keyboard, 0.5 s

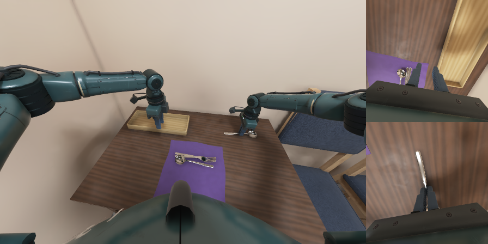R 322 507 450, 0 100 0, 13 0 99, 6. L -106 395 405, 0 100 -1, 18 1 98, 29. Base. Camera 1328, 0 69 73, 100 0 0

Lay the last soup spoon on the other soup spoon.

R> a27 r50 s18 q9 x6
